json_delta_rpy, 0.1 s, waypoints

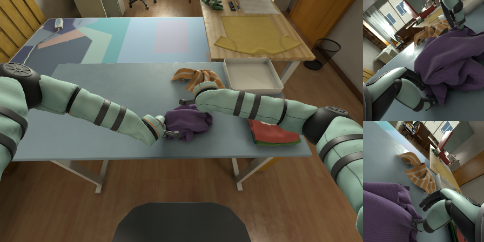R 539 -96 839, 0 0 -100, 94 -34 0, 30, tips 13 18 104, 18 61 105, 4 61 105. L 458 70 794, 0 -14 -99, -99 -11 1, 29, tips 13 -18 105, 18 -60 105, 4 -60 105. Base. Head 0 50. Camera 126 0 1371, 55 0 -83, 0 -100 0

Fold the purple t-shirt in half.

{"right": {"position": {"x": 0.4, "y": -0.2, "z": -2.0}, "rotation": {"roll": 0.0, "pitch": -0.3, "yaw": 0.7}, "thumb": {"thumb_x": 0.2, "thumb_y": -0.1, "thumb_z": 0.0}, "index": {"index_x": 0.0, "index_y": 0.5, "index_z": 0.0}, "middle": {"middle_x": 0.0, "middle_y": -0.8, "middle_z": 0.0}}, "left": {"position": {"x": 0.1, "y": 0.3, "z": -1.3}, "rotation": {"roll": -0.1, "pitch": 0.3, "yaw": -0.1}, "grip": 0.37, "thumb": {"thumb_x": 0.1, "thumb_y": 0.1, "thumb_z": 0.0}, "index": {"index_x": 0.0, "index_y": -1.0, "index_z": -0.8}, "middle": {"middle_x": -0.6, "middle_y": -1.6, "middle_z": 0.8}}, "base": {"forward": 0.0, "left": 0.4, "turn_left": 0.0}, "head": {"pan": 0.1, "tilt": -0.2}}
